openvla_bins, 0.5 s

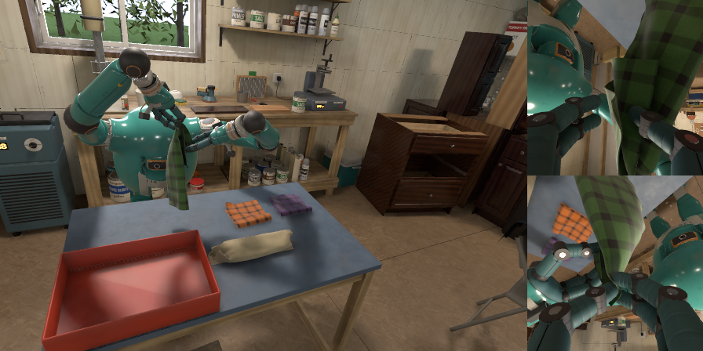R -277 -163 915, 17 49 85, -92 -22 31, 0, tips 0 -5 142, 12 6 145, -12 6 145. L -239 -101 979, -90 27 35, -21 43 -88, 30, tips 0 24 146, 12 -23 147, -12 -23 146. Base. Camera 689, 11 -88 -46

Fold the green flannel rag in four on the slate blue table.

128 128 128 128 128 128 0 128 128 128 128 128 128 128 128 128 125 129 129 128 128 128 40 128 123 128 128 132 128 128 132 128 128 128 128
